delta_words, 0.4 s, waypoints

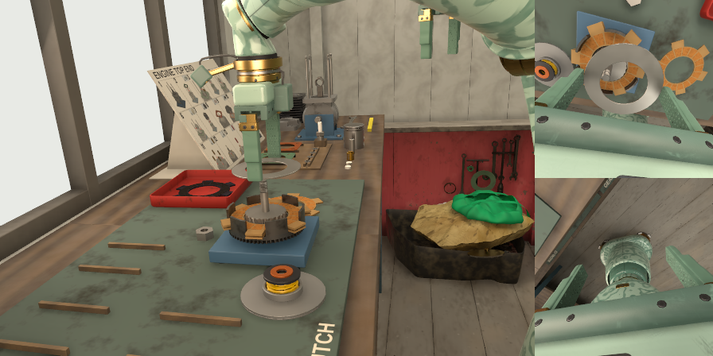R 365 57 1001, 0 100 0, 72 0 69, 110. L -17 180 661, -1 100 1, 25 -1 97, 105. Base. Camera 1081, -2 30 95, 100 7 0

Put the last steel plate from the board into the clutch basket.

R down 1 away 1 L left 5 down 39 near 27 tipnear 1 close 8
